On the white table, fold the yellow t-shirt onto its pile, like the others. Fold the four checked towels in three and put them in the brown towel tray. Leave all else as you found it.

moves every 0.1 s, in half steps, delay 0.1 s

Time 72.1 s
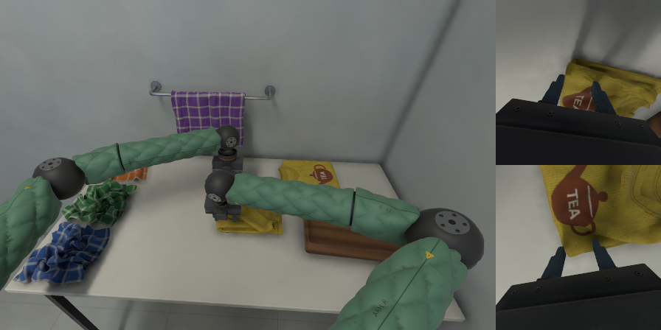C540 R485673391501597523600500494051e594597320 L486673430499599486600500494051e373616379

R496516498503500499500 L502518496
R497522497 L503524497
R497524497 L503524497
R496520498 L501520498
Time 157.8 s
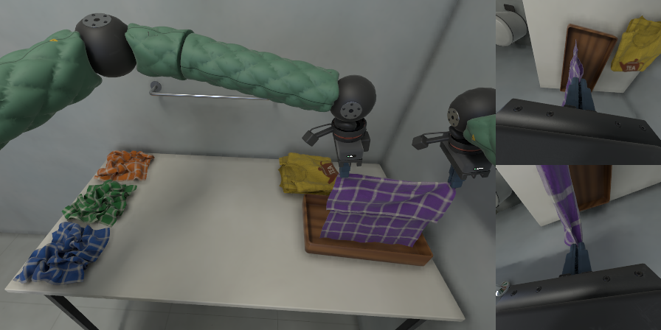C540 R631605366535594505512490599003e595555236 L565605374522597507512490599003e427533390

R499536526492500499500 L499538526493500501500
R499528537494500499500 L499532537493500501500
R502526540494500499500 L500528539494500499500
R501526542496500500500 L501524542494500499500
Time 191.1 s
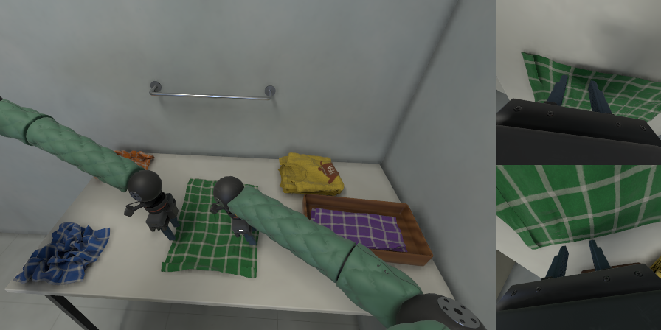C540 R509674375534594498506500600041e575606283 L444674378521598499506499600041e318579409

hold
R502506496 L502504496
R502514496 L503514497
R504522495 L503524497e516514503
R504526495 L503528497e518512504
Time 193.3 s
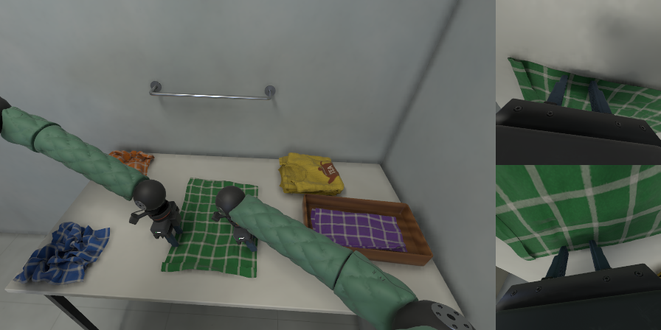C540 R510683374534594498506500600041e574609282 L445683378521598499506500600041e320583409

hold
R501502498500500500496 L501504498499498502496
hold
L499502497500500500500
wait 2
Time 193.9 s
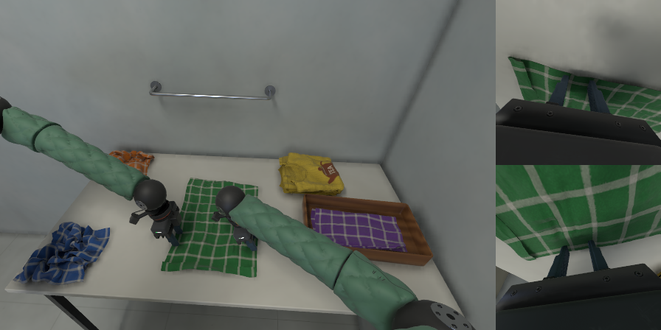C540 R510683374534594498506500600037e574609282 L445683378521598499506500600037e321583409

hold
R501502498500500500495 L499504497500500500494
hold
L501502498
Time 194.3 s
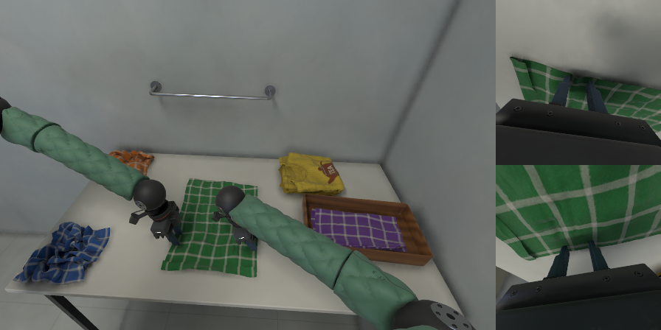C540 R510683374534594498506500600032e574609282 L445683378521598499506500600031e320583409

R501500498500500500497
R501502498
hold
R501502498500500500497 L499502497500500500495
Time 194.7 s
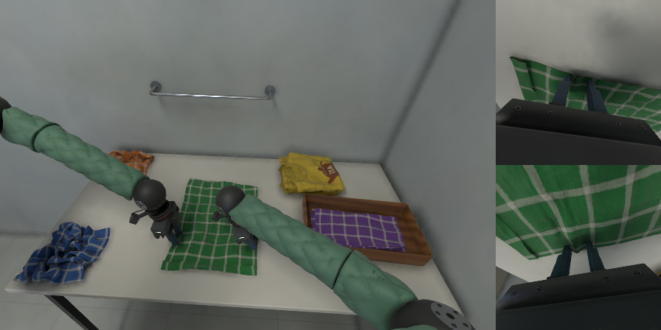C540 R510683374534594498505500600029e574609282 L445683378521598499506500600031e320583409

hold
hold
L501504498
R501502498500500500495 L501504498499500502495
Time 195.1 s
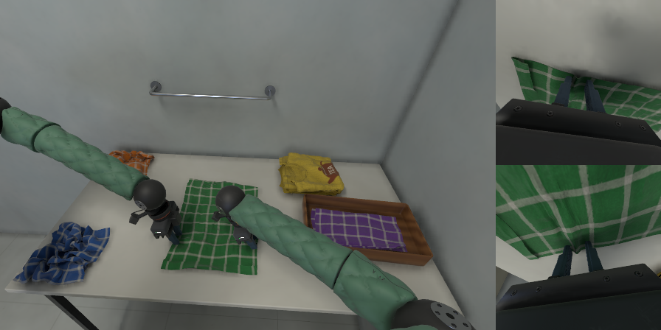C540 R510683374534594498505500600026e573609282 L445683378521598499506500600026e320583409

L501502498
L499502497500500500497
L499502497500500500490
hold
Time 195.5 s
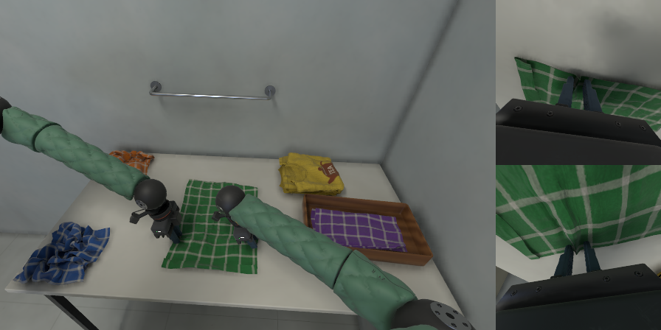C540 R510683374534594498505500600021e573609282 L445683379521598498506500600012e321583409

L501502498500500500509
hold
hold
hold
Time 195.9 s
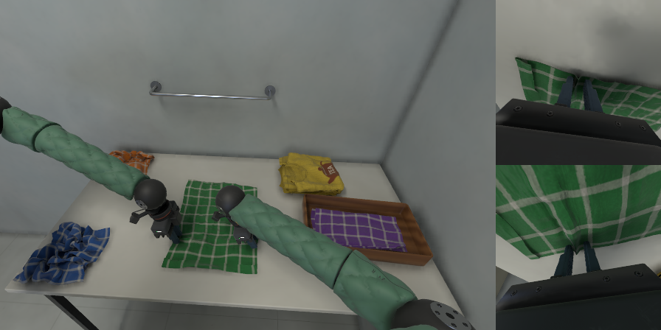C540 R510683374534594498505500600021e573609282 L445683379521598498506500600020e321583409

L500504496
hold
L499502497
hold
hold
hold
hold
hold
L500504496
R501504498
hold
R501502498 L499502497
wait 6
L502504496
hold
L499502497
hold
hold
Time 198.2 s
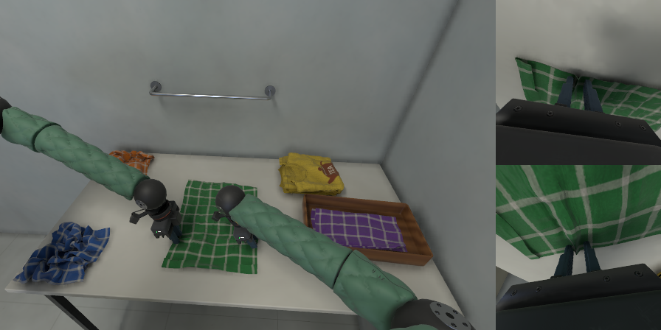C540 R510683375534594498505500600021e573609283 L445683379521598499506500600021e320583409

hold
hold
hold
L500504496
hold
hold
L501502498
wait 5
L500504496
hold
L499502497
hold
hold
hold
R501504498500500500494 L502502496500500500495
L501504498
R501502498
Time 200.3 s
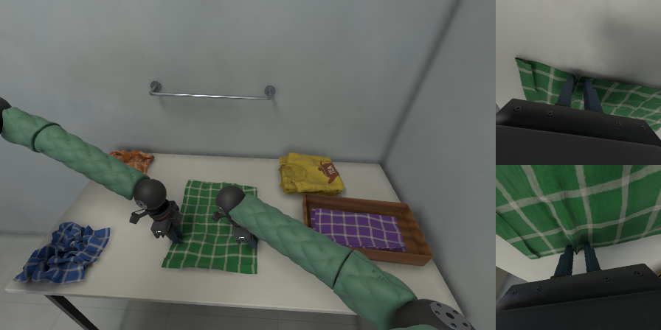C540 R510683375534594498505500600021e573609283 L445683379521598499506500600020e320583409

L499502497
hold
hold
R501502498500500500495 L499502497500500500495
hold
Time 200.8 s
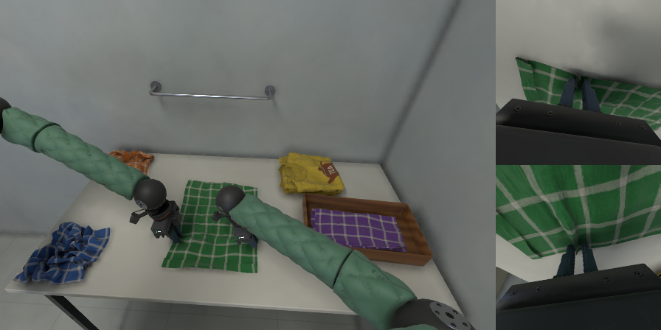C540 R510683375534594498505500600015e573609283 L445683379521598498506500600015e320583409

L501502498500500500497
hold
R501502498500500500495
R501502498500500500495 L501504498
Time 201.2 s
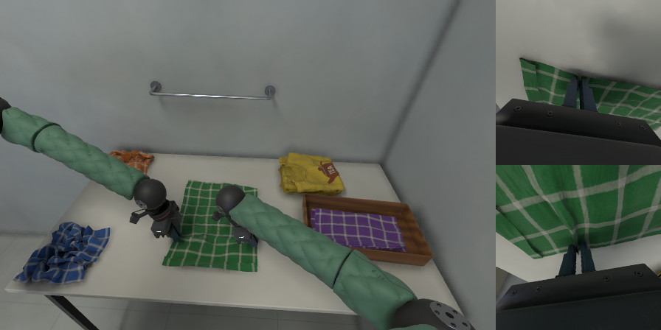C540 R510683375534594498505500600011e573609283 L445683379521598498505500600007e320583409

hold
R501504498 L500502500
hold
R501502498
hold
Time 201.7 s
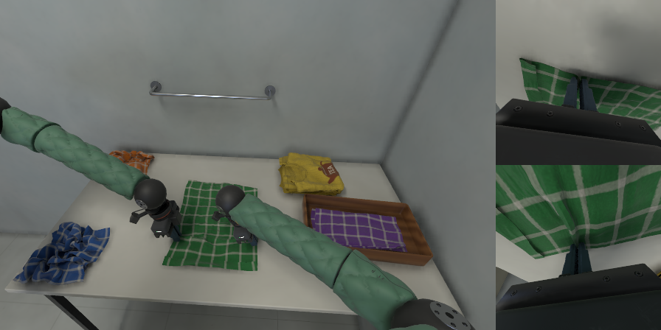C540 R510683375534594498505500600003e573609283 L445683379521598498505501600007e320583409

hold
hold
hold
hold
hold
hold
hold
hold
R501504498
hold
R501502498
hold
hold
hold
hold
hold
hold
hold
hold
hold
hold
hold
R501504498
hold
R501502498
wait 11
R501504498
hold
R501502498
hold
hold
hold
hold
hold
hold
hold
hold
hold
hold
R500492500 L501492498502500501500
R501480503502500501500 L500480500
R501466503 L502464501503500499495
R501454503504500500500 L501452503504500500500
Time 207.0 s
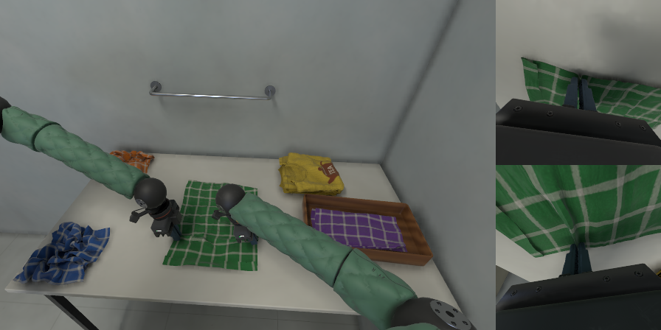C540 R511682375534594498505500600003e574608283 L445682379520598499505500600006e320583409

R503442503 L501442503
R506436505504502500500 L503434503504502500500e500464504
R508424508504502500500 L504424506504502500500
R508420506504500500500 L505418509506500501500
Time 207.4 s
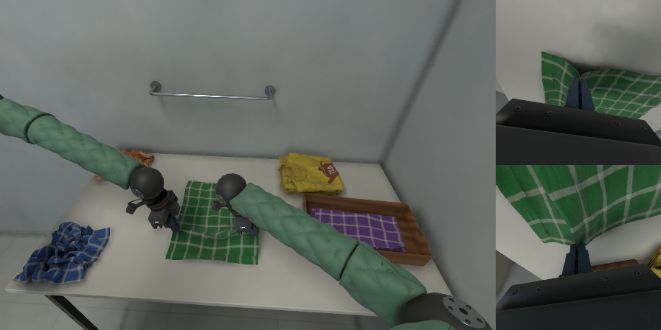C540 R511670377534594501506497600003e576603283 L446671380521598502506497600002e318577410

R510416507506500501500 L506414507506500501500
R512416503506502501500 L508414506506500501500e505454504
R514412504506502501500 L512412503506502501500
R516414503504500500500 L516412503504502500500
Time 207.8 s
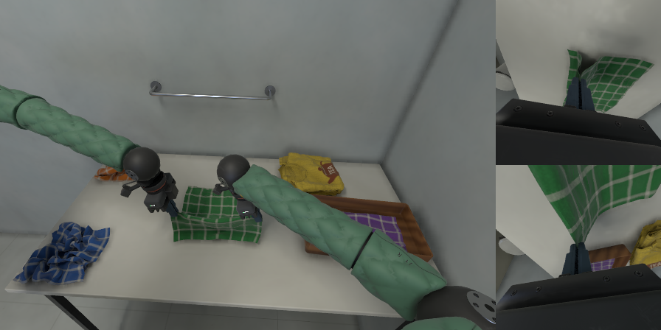C540 R513653378534594505506493600003e578595282 L447653382521598506506493600002e317567410

R519414502504500500500 L520414504504500500500
R519414502504502500500e512446499 L522416505506500501500e520460504
R523414502507502499500e514428498 L524416504507502499500e526456505
R526416501e513438490 L527418503507502499500e530458502
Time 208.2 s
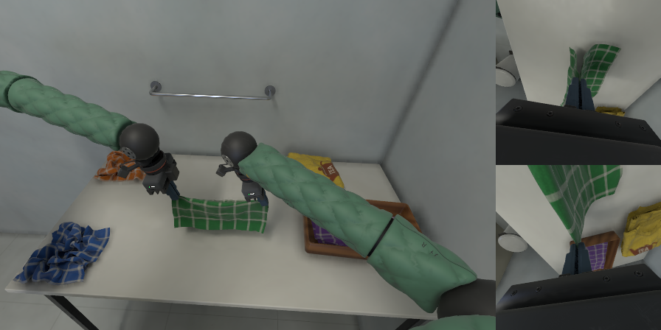C540 R517635379534594508507489599003e581585280 L451635384521597509507489599002e319558410

R529418498506500501500e513456486 L530418502506500501500e534464507
R533420499506502501500 L535420500506500501500e539462506
R543422497507502499500 L544422500506502501500e545460507
R549426498 L551428499504502500500e551464508
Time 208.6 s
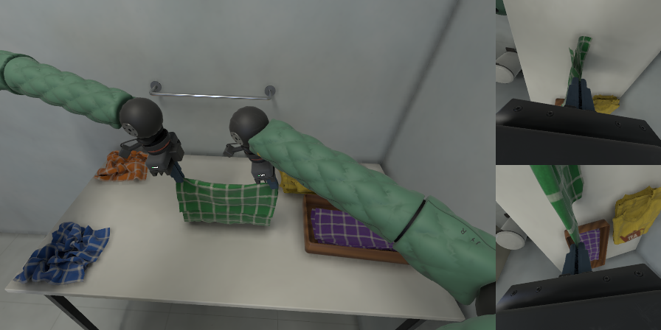C540 R523618380535593512508485598003e585573276 L457618385521597514507484599002e325548411

R555436494503500499500 L556436497504502500500
R562442495503502499500 L563440495
R569448493 L568448495
R573452493503502499500 L572452495503500499500
